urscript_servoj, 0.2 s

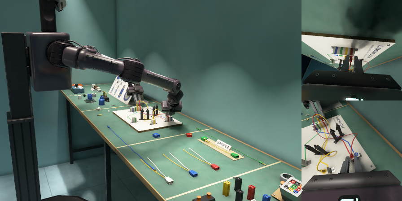R joints 76 39 -97 60 -37 30 53, 664 -163 63, 26 66 -70, 92 -38 -2, 14. L joints 82 29 -110 47 -47 53 31, 622 149 60, -5 -71 -71, 100 -5 -3, 14. Torso joints 729. Base. Camera -148 -1388 526, 47 84 -25, 87 -49 2
servoj([1.3336, 0.6805, -1.6964, 1.0450, -0.6470, 0.5296, 0.9330]) # right
rq_move(223) # right
servoj([1.4310, 0.4999, -1.9260, 0.8145, -0.8127, 0.9251, 0.5413]) # left
rq_move(223) # left
set_torso([0.729])
set_base([0.000, 0.000, 0.0000])

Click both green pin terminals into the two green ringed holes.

servoj([1.3823, 0.7467, -1.6945, 1.1330, -0.6984, 0.5062, 0.9305]) # right
servoj([1.4858, 0.5743, -1.9072, 0.9209, -0.8579, 0.8666, 0.5440]) # left
set_base([0.000, 0.000, 0.0003])
